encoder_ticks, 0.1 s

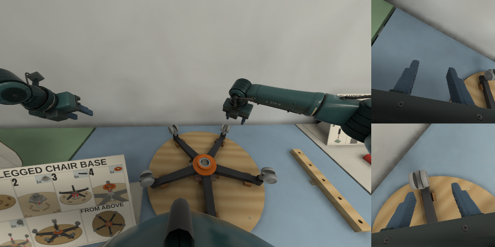R joints 90 40 -95 87 -115 83 87, 589 -266 206, 34 -27 -90, -60 -80 1, 62. L joints 95 79 -86 113 73 -67 51, 512 379 306, 61 -1 -79, 19 -97 15, 48. Torso joints 425. Base. Camera 114 -3 583, 77 -3 -64, -4 -100 0
3077,2507,962,3041,737,2994,3034,62,3130,2948,1070,3331,2879,1287,2625,48,425,0,0,2048

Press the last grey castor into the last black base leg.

3086,2589,964,3193,735,3035,3094,62,3128,2948,1068,3332,2876,1290,2627,48,427,0,0,2048
